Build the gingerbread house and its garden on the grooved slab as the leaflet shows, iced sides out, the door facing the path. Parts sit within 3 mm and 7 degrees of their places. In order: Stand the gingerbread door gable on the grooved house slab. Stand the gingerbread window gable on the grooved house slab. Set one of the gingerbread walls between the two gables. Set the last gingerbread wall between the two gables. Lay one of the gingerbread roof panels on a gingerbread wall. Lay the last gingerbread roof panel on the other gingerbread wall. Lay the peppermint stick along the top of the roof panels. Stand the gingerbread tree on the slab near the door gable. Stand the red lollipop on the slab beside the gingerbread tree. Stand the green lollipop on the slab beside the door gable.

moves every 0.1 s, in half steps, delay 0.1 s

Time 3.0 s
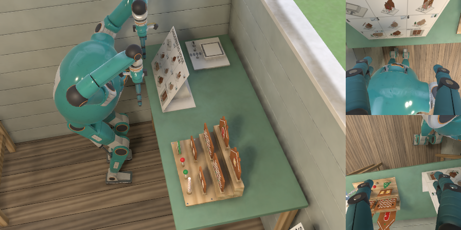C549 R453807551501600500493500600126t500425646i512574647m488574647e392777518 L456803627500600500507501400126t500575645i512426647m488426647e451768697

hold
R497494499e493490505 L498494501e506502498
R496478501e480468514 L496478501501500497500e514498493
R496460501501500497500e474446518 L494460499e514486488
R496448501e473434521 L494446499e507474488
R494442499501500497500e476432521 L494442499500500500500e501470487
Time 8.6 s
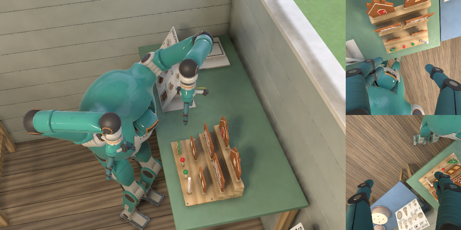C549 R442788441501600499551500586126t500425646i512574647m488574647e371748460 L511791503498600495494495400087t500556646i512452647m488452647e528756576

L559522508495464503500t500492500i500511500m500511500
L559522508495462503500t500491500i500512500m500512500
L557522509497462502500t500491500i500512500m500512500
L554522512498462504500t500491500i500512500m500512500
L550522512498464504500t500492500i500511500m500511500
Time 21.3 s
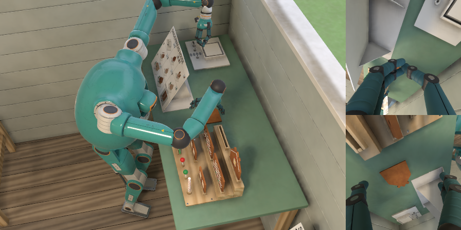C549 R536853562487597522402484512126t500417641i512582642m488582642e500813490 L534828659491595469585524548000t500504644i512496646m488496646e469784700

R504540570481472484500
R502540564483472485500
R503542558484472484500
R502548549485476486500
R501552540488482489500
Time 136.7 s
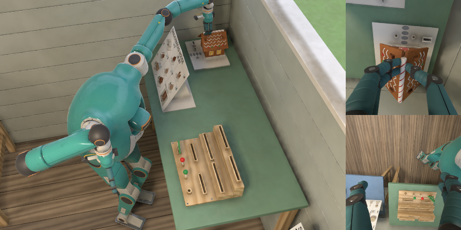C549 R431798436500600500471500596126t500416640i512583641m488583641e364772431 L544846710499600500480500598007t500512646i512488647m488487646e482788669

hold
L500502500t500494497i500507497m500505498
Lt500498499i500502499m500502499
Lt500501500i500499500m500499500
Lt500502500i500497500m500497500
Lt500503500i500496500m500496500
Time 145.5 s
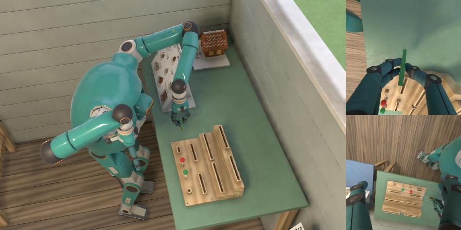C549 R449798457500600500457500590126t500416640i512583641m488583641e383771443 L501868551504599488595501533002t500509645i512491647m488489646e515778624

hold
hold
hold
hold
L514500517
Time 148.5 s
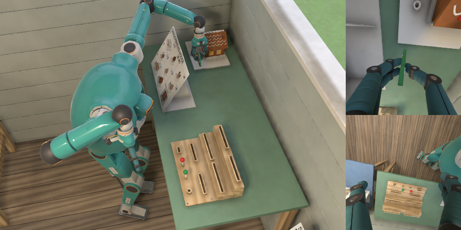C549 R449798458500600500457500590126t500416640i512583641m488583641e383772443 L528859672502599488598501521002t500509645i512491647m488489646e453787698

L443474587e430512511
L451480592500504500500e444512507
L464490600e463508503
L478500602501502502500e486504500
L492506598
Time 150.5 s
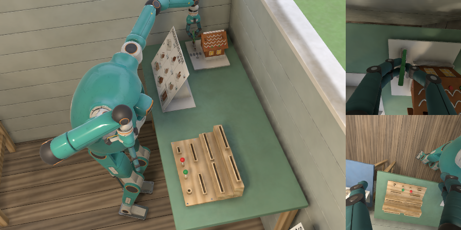C549 R449798458500600500457500590126t500416640i512583641m488583641e383772443 L525867731501599488598501518002t500509645i512491647m488489646e466791695

L502502499498500504500
L503504501499500506500
L503504501499500506500
L503502501499500506500
L500502500499500506500
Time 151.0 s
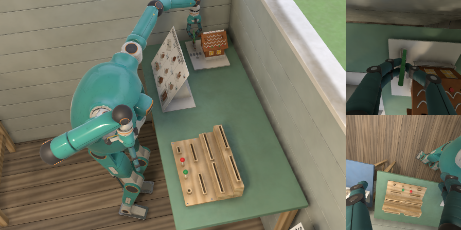C549 R449798458500600500457500590126t500416640i512583641m488583641e383772443 L526868731497599487598505518002t500509645i512491647m488489646e471792694

L500504500499500506500
L501506502
L501508502499500503500
L500510500
L500512500
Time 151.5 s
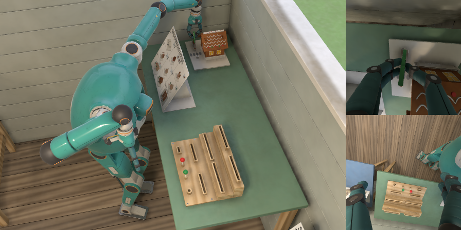C549 R449798458500600500457500590126t500416640i512583641m488583641e383772443 L526870731493599487598509518002t500509645i512491647m488489646e474794693

L500514500
L500516500
L500514500
L500508500
hold
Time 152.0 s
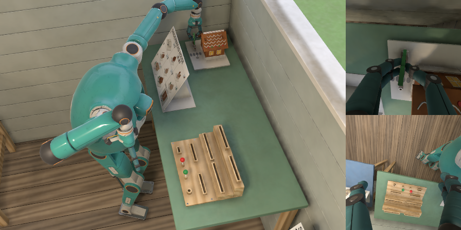C549 R449798458500600500457500590126t500416640i512583641m488583641e383772443 L526873732493599487598509518002t500509645i512491647m488489646e475795692

hold
L499502498t500483491i500517492m500514494
Lt500494497i500506497m500505498
L500500500t500501500i500499500m500499500
L501494502t500502500i500498500m500498500
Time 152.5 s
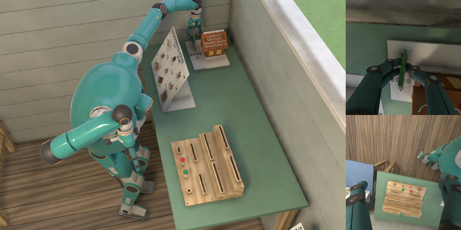C549 R449798458500600500457500590126t500416640i512583641m488583641e383772443 L526874731493599487598509518004t500510646i512490647m488489646e475795692

L501480502t500503500i500497500m500497500
L502466503t500504500i500496500m500496500
L502458506t500513499i500488499m500488500
L502456506t500515500i500486499m500486500
L502452506t500512500m500490500
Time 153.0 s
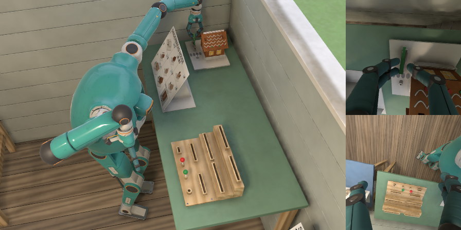C549 R449798458500600500457500590126t500416640i512583641m488583641e383772443 L527865732493599487598509518025t500522645i512480647m488479646e475793692

L503446505
L507440495
L509434482
L512428460
L516424438
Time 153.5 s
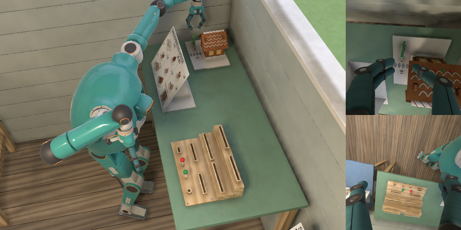C549 R449798458500600500457500590126t500416640i512583641m488583641e383772443 L529847729494599487598509518037t500528646i512473646m488474646e472788692

L522430422503500501500
L525440413506500501500
L529454405508502502500
L530468399512502499500
L530480395512502499500
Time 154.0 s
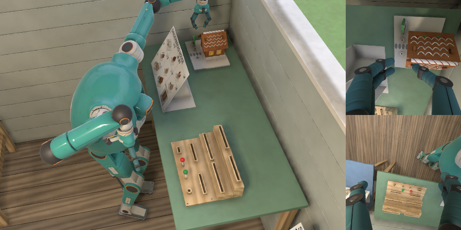C549 R449798458500600500457500590126t500416640i512583641m488583641e383772443 L536832705494600495598507518037t500528646i512473646m488474646e467784693

L526488393511502498500
L525494391511502498500e515484487
L523496392509500496500
L520496392508500494500
L516498389508502494500
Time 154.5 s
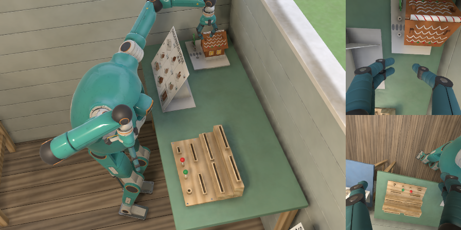C549 R449798458500600500457500590126t500416640i512583641m488583641e383771443 L542830675498600506599501517037t500528646i512473646m488474646e471781690

L514498389508502494500
L512498390508502494500
L508500391507502493500e538476467
L505500390506502491500e539472461
L502498390506504491500e541474457
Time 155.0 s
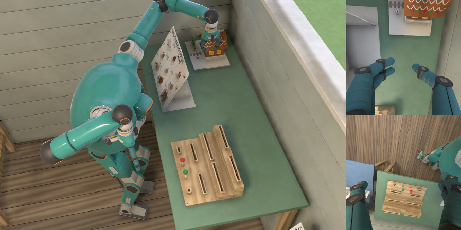C549 R449798458500600500457500590126t500416640i512583641m488583641e383771443 L545830645505599514599493515037t500528646i512473646m488474646e482775681

L500500391504504492500e547478451
L498502390504502492500e543476449
L495504390503502491500
L492504389502504492500
L489506391502504492500
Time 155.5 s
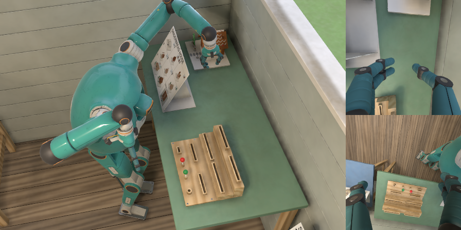C549 R449798458500600500457500590126t500416640i512583641m488583641e383772443 L544831614514597518598484511037t500528646i512473646m488474646e494768666

L487508393502504492500
L484508392502504492500e533478424
L480510393499504491500e530478419
L478512394499504491500
L477514395499506491500
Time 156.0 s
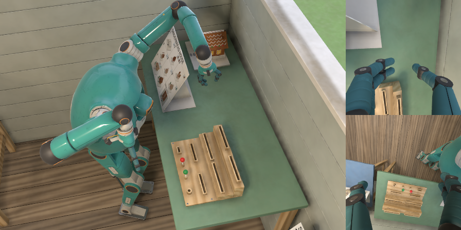C549 R449798458500600499457501590126t500416640i512583641m488583641e383771443 L539833585523596519597476507037t500528646i512473646m488474646e503764644

L472516395498506489500
L469516398496504491500
L466518397494506492500e507492411
L461522401495506493500e503496413
L458522403495506493500e501502412
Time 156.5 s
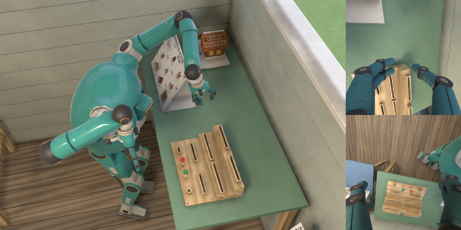C549 R449798458500600499457501590126t500416640i512583641m488583641e383771443 L530838556531594515595468503037t500528646i512473646m488474646e507762620

L453526406493506493500
L448526407491508494500
L445530412492508496500
L441534414491508497500
L439536418491510497500
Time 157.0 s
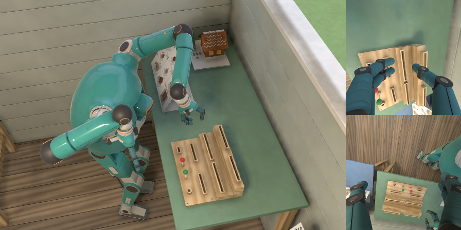C549 R449798458500600499457501590126t500416640i512583641m488583641e383771443 L515846531537593506593463499037t500528646i512473646m488474646e505765597

L439538421490510500500
L438544424488508501500
L442550423488508503500
L459552422492506503500e477538431
L477552424497504502500
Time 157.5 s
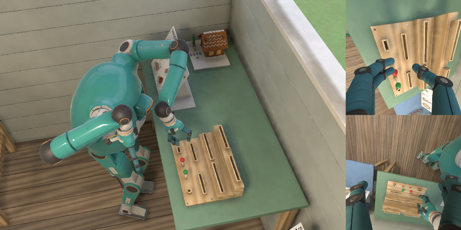C549 R449798458500600499457501590126t500416640i512583641m488583641e383771443 L500859509536593496593464496037t500528646i512473646m488474646e499774577

L492546435
L501536451
L502518474
L501504494
hold
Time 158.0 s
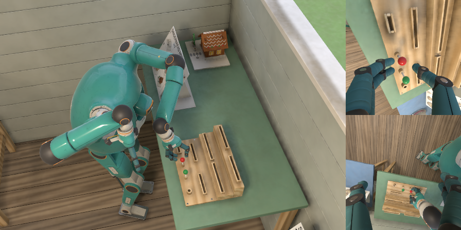C549 R449798458500600500457500590126t500416640i512583641m488583641e383771443 L499866498535594495593465495037t500528646i512473646m488474646e496782568

hold
L504514499499500498500t500495500i500504500m500504500
L511526498497500499500i500505500
L513532498t500495500m500504500
L512530499t500495500i500505500m500504500
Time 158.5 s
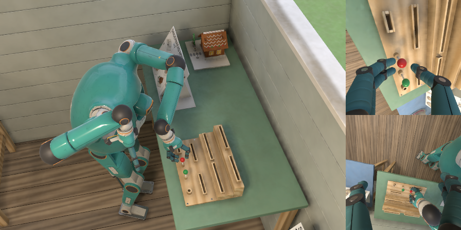C549 R449798458500600500457500590126t500416640i512583641m488583641e383771443 L501871498535593494593464495029t500523646i512477646m488477646e497785568

L506520498t500495500i500505500m500504500
L502506499t500495500i500505500m500504500
Lt500495500i500505500m500504500
Lt500495500i500505500m500504500
Lt500495500i500505500m500504500
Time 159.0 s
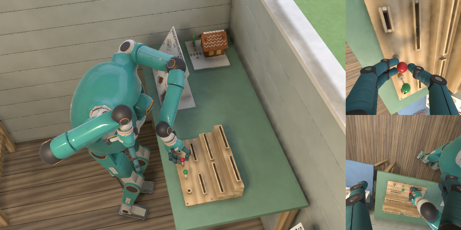C549 R449798458500600500457500590126t500416640i512583641m488583641e383771443 L501873498535593494593464495017t500517646i512483647m488482646e497786568

Lt500500499i500499500m500504500
Lt500497499i500502499m500501500
L500498500t500492497i500505498m500504499
L500484500t500489496i500508497m500506498
L500470500t500492497i500507498m500505498
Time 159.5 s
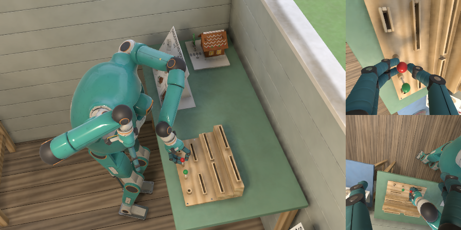C549 R449798458500600500457500590126t500416640i512583641m488583641e383771443 L502872498535593493593464495014t500515645i512484647m488483647e497785568

L500464500t500492497i500507498m500506498
L499464503
L506464513500496500500
L515464529500492500500
L526470555500486500500
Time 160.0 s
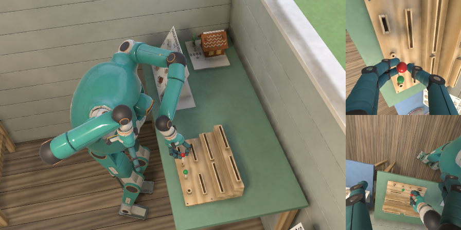C549 R449798458500600500457500590126t500416640i512583641m488583641e383771443 L503862501536593494593464498014t500515645i512484647m488483647e498779572

L535476576501482502500
L542484590501482502500
L542490597500480500500e526468574
L542490597502478499500
L541488595503478501500
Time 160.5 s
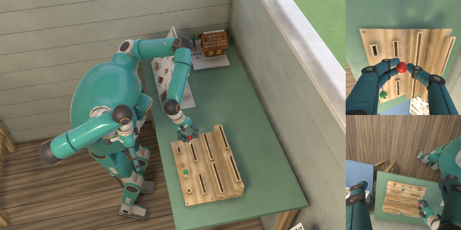C549 R449798458500600500457500590126t500416640i512583641m488583641e383771443 L514858525536593501592464515014t500515645i512484647m488483647e506771591

L546488595501478502500i500508497m500507497
L548492595501478502500
L550496594501478502500
L551502591501478502500i500506498m500506498
L552508590502478499500e507502570
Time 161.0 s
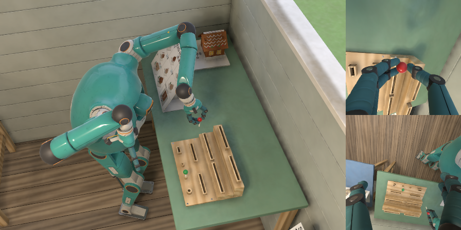C549 R449798458500600500457500590126t500416640i512583641m488583641e383771443 L527856551534594508588465534014t500515645i512485646m488484646e510769614

L553510592502478499500e501500569
L552510593501476502500e499502569
L549508593501476502500
L541506595500476500500
L533504601502476499500
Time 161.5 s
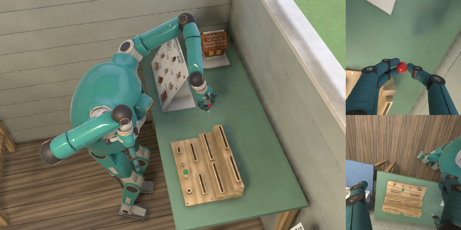C549 R449798458500600500457500590126t500416640i512583641m488583641e383771443 L541858577531594516578465552014t500515645i512484646m488484646e510770634

L522502603502476499500
L514500605500476500500
L505496606501476502500e469498575
L499496605501476502500e462494572
L496494604500476500500
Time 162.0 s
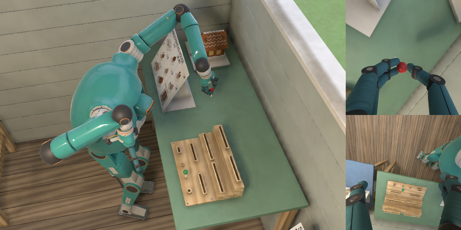C549 R449798458500600500457500590126t500416640i512583641m488583641e383772443 L544858607526594523565466568014t500515645i512484646m488484646e503771655

L496492604502474499500
L493494607503474501500
L495490605501474502500
L491490603501472502500
L485492605501472502500e443512558
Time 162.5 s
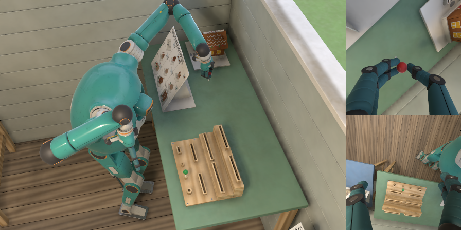C549 R449798458500600500457500590126t500416640i512583641m488583641e383771443 L542856636519594529546465582014t500515645i512484646m488484646e490774675

L481492603500472500500e439514556
L478492602500474500500
L475492602503474501500
L474492603503474501500
L470490601501474502500
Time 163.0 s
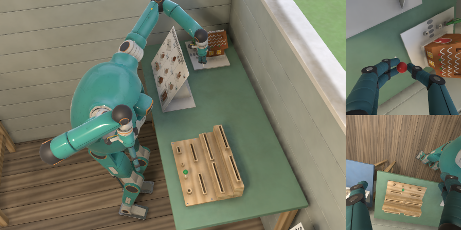C549 R449798458500600500457500590126t500416640i512583641m488583641e383771443 L536853664511594533524465591014t500515645i512484646m488484646e472780689

L465486597500474500500
L463486598502476499500
L466486599503480501500
L477490601501488502500
L488494603
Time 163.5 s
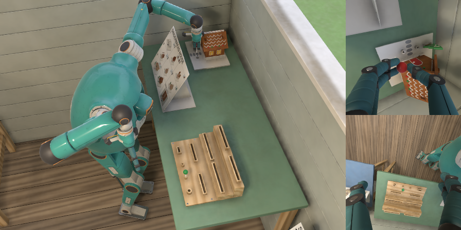C549 R449798458500600500457500590126t500416640i512583641m488583641e383771443 L527850692504594535506465594014t500515645i512484646m488484646e455789698

L496502597
L502512588
L505522574
L503530558502500499500i500507498m500507497e501508502
L503540532t500491496i500508497m500508497
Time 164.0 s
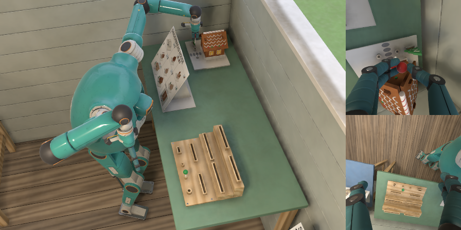C549 R449798458500600500457500590126t500416640i512583641m488583641e383771443 L527854714503594535506465594014t500515645i512484646m488484646e451791699

L501542512t500493497i500506498m500506497
L499526503m500506498
hold
hold
hold
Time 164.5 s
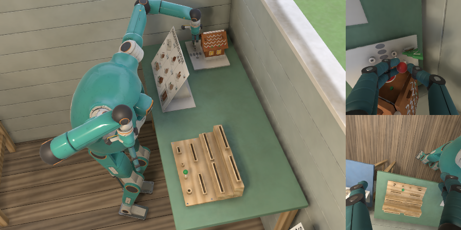C549 R449798458500600500457500590126t500416640i512583641m488583641e383771443 L527860716504594535506465593014t500515645i512485646m488484646e452791699

L500510500502500499500
L500522500
L498528501502500499500
L498526501503500498500
L500522500
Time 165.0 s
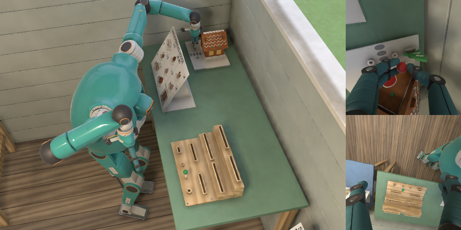C549 R449798458500600500457500590126t500416640i512583641m488583641e383771443 L527865716505593537505463593014t500515645i512485646m488484646e453791699

L500518500
L501516502
L501512502
L500510500
L500512500
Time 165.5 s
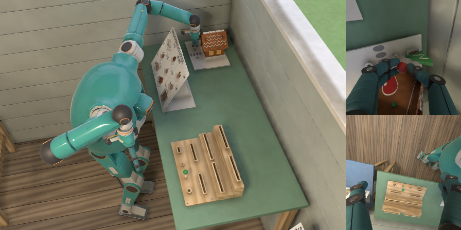C549 R449798458500600500457500590126t500416640i512583641m488583641e383771443 L527869716505593537505463593014t500515645i512485646m488484646e454790698

L500514500
L500514500e507492495
hold
L499504498
hold
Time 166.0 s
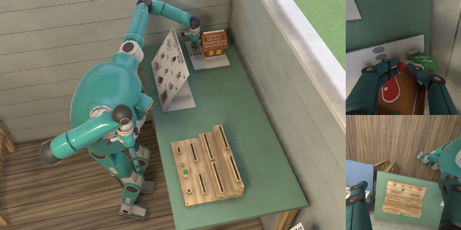C549 R449798458500600500457500590126t500416640i512583641m488583641e383771443 L527872716505593537505463593014t500515645i512485646m488484646e455789698

hold
Lt500494499i500505499m500505499
L500498500t500498500i500502500m500502500
Lt500501500i500499500m500499500
L500500500t500502500i500498500m500498500
Lt500503499i500497499m500496499
